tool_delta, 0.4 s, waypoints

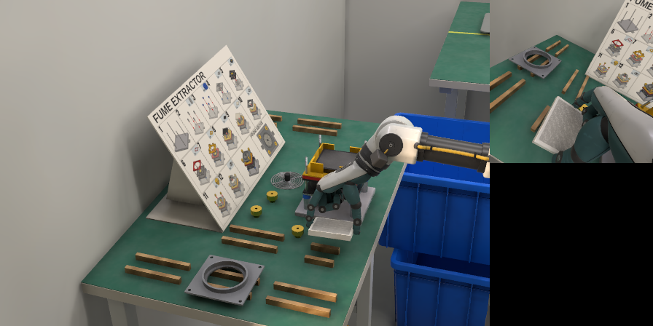R 130 833 1162, -11 96 -27, -96 -3 29, 55, tips 15 -1 125, 15 93 126, 6 44 63, -10 43 56, -22 42 51. Base. Camera 893, -3 50 86, 100 6 0

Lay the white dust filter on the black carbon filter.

R478515360500484508485t500516501i501485501m500500500r500499500l501499501 B500500500
